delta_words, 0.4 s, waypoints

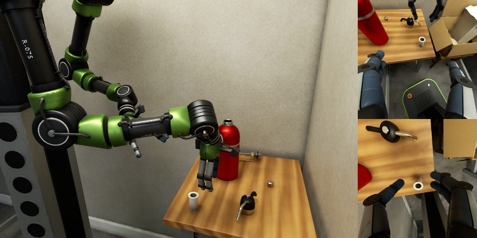R 81 422 627, 0 100 0, -44 0 -90, 54, tips 0 -36 145, 12 35 146, -12 35 146. L -112 366 773, 65 64 -41, -54 0 -84, 126, tips 0 75 145, 12 -74 147, -12 -74 147. Base. Camera 1333, -1 33 94, 100 4 0

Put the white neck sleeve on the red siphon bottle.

R left 34 down 1 near 78 cw 6 open 1t500500500i500500500m500500500 L right 0t500500500m500500500 B510525544
